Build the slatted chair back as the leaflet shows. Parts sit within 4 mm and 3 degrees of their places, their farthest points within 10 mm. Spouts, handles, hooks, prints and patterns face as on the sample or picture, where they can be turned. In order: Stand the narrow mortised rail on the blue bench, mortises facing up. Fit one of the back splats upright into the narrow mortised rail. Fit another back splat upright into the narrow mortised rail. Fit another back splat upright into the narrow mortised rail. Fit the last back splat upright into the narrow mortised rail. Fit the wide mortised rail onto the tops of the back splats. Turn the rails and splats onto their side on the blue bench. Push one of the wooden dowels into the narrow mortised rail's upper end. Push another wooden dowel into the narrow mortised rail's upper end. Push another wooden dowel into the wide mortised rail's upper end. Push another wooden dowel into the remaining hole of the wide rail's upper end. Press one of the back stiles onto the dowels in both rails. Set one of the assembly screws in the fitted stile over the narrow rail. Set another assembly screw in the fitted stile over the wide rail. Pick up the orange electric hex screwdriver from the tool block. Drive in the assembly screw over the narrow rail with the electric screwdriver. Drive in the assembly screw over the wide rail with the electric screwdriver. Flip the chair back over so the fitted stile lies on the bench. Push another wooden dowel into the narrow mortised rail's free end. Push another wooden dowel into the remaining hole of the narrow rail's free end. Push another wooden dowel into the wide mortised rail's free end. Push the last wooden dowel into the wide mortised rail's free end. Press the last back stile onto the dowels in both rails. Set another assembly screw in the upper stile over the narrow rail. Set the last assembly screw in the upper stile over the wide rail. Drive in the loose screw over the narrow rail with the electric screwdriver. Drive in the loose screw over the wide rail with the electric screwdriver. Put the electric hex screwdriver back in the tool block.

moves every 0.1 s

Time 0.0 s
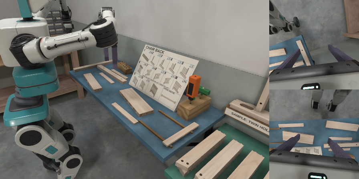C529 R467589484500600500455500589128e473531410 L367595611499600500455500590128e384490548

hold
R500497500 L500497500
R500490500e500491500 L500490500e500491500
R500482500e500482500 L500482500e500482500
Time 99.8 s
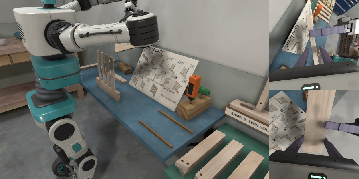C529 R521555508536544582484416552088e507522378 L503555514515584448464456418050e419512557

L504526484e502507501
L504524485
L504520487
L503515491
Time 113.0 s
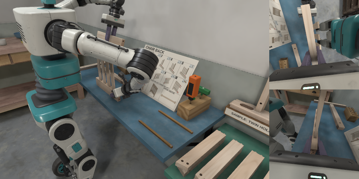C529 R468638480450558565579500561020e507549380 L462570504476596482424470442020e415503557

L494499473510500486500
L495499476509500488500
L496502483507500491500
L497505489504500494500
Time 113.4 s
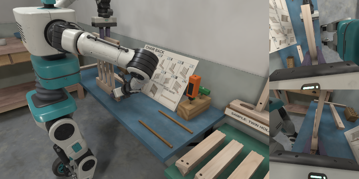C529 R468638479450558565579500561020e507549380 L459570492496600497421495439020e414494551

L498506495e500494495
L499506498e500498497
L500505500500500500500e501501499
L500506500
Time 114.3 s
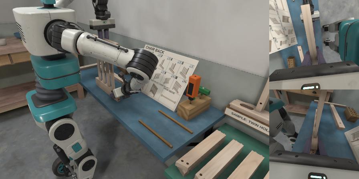C529 R467638479450557565579500561020e507549379 L459572490500600500421500439020e414493549

L500502505498500502500
L502498509497500505500
L504497515494500508500
L505497519492500510500
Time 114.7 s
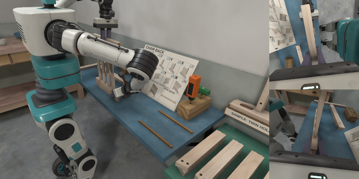C529 R468638480450557565579500561020e507549379 L460572494493600495421492439020e414496553

L505498523491500512500
L506499526490500513500
L506498526490500513500
L506498526490500513500
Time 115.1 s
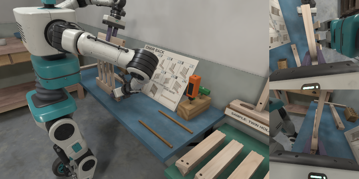C529 R468638480450557565579500561020e507549379 L462571506472593478426464443020e415506558

L506498523491500512500
L505499520493500510500
L504498515495500507500
L503498511497500505500
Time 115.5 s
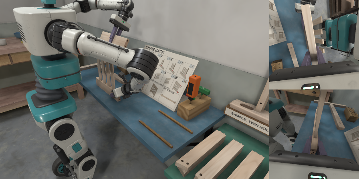C529 R468638480450557565579500561020e507549379 L464571514460586469432449447020e419514558

L501499505499500503500
hold
L500499500500500500500
hold
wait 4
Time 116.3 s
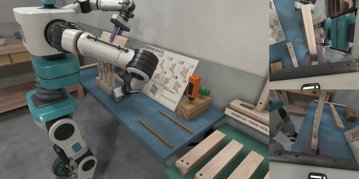C529 R468638480450557565579500561020e507549379 L464571515458585468433447448020e420515557

L499499489
L497499478
L496500470
L495502468
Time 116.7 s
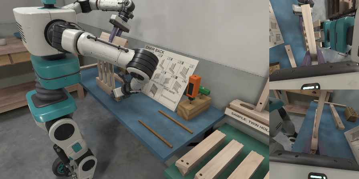C529 R468638480450557565579500561020e507549379 L464571507458585468433447448020e422514556

L495503471e504496493
L496502476
L494502483
L491501490500500499500
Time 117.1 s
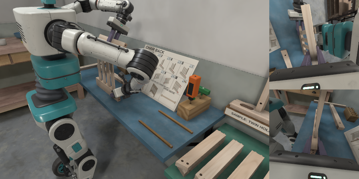C529 R468638480450557565579500561020e507549379 L462572497458585468433447448020e423513553

L489499493501500498500
L489499492503500496500
L492499493506500491500
L496499497509500487500
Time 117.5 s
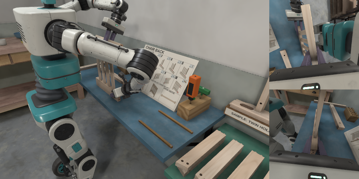C529 R468638480450557565579500561020e507549379 L457573493465589472429455446020e420509555

L497499499511500486500
L497500499511500486500
L498500498511500486500
L499500499511500487500
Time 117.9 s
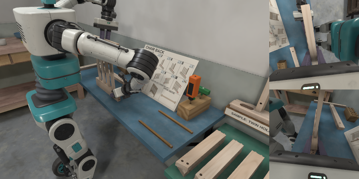C529 R468638480450557565579500561020e507549379 L456573492486598488422482440020e414499555

L501501500509500488500e491479491
L502502502507500490500
L501500502504500495500
L501499501
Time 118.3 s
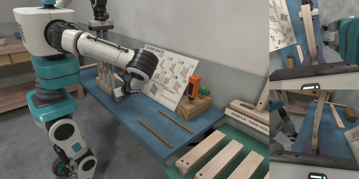C529 R468638480450558565579500561020e507549379 L456574492500600499421500439020e412493552

hold
L500499500500500500500
hold
L501500501
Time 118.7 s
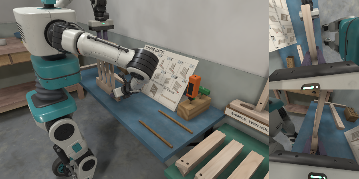C529 R468638480450558565579500561020e507549379 L456574492500600499421500439020e412493552

L503502502
L502504502
L501504501
L500503500
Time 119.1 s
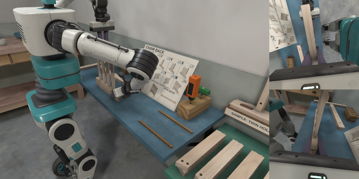C529 R468638480450558565579500561020e507549379 L457575493500600500421500439020e412494552

L499504500
L499504500
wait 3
L500502500
R501497500 L500498500
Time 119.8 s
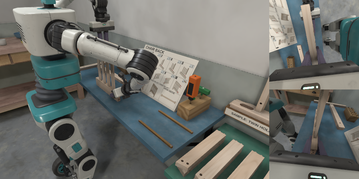C529 R467638479450557565579500561020e507549379 L457575493500600500421500439020e412494552

R505485498497500498500 L499487503497500498500
R508471495494500495500e502467495 L498476507494500495500
R511463493492500494500e500461492 L497474512491500492500
R513464490489500493500 L497478514488500491500
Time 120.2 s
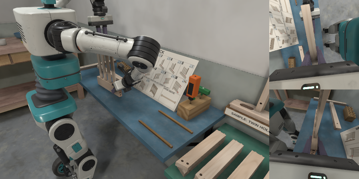C529 R471628477455567559579499561020e508537378 L457568496508599491421501439020e404493559

R515465490488500491500e493472489 L498483516487500490500
R516466491487500490500e492485488 L497486517486500490500
R517468491487500490500e495489494 L497490516486500490500
R517469491487500491500e498490500 L498493516486500490500
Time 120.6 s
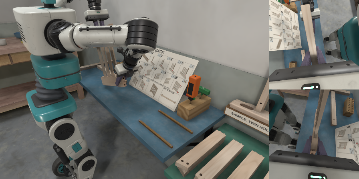C529 R478615473466582545579499561020e506525376 L456562502521594473421500439020e385502575

R516471493487501490500e501492506 L498497517486500490500
R514471494487500490500e504487513 L498499516486500490500
R513472495487500490500 L498503515486500490500
R512474497487500491500 L498506515486500490500
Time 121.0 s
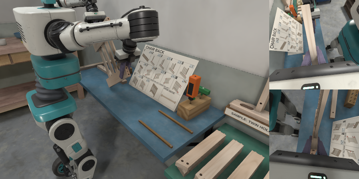C529 R486601470483596524580499560020e507518382 L455562511537579452421500439020e367517583

R511476499487500491500 L498510514486500490500
R511477500487500490500 L499512514486500489500
R510479501487500489500 L500516513486500489500
R508481502487500490500 L500518513486500490500
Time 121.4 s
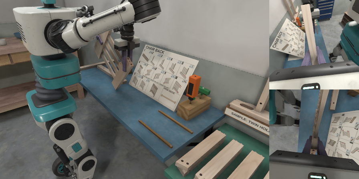C529 R491591469499600502580500561020e508506397 L455567517549559436421500439020e350532584

R507484504487500490500e493475540 L501521512486500490500
R506486505487500490500e491477542 L502524512487500490500
R505487506487500490500e490482544 L502527511487500489500
R505489508487500490500e488486545 L503530510487500489500
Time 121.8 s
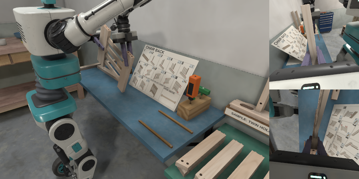C529 R494585471515597480580500560020e504496416 L455578523557536426421500439020e343543582

R504493509487500490500e485490547 L504533509487500489500
R502496510487500490500 L504535508487500489500
R501500511488500490500 L504536506487500490500
R500505510489500491500 L504536504489500491500
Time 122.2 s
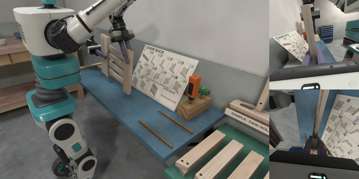C529 R495583476530587460580500560020e497494438 L457594527561510421421500439020e347558580

R500510507493500495500 L504531502493500494500e517527494
R500512503497500498500 L502523500497500498500e513516496
R500509501 L501512499499500500500e506508498
Le503503499
